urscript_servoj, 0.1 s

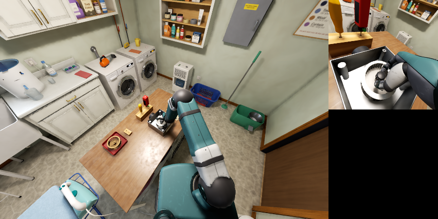R joints -21 65 100 -22 34, 591 238 74, -4 34 -94, 99 -9 -7, 19, tips 15 23 124, 15 69 125, 7 45 63. Torso joints 869. Base. Camera 16 178 955, 63 4 -78, 6 -100 0
servoj([-0.3681, 1.1270, 1.7387, -0.3761, 0.5862])
rq_move(205)
set_thumb([0.015, 0.023, 0.124])
set_index([0.015, 0.069, 0.125])
set_middle([0.007, 0.045, 0.063])
set_torso([0.869])
set_base([0.000, 0.000, 0.0000])

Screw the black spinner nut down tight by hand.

servoj([-0.3879, 1.1127, 1.6658, -0.2093, 0.1714])
rq_move(200)
set_thumb([0.015, 0.021, 0.124])
set_index([0.015, 0.070, 0.125])
set_middle([0.007, 0.044, 0.068])
set_base([0.000, 0.000, -0.0003])
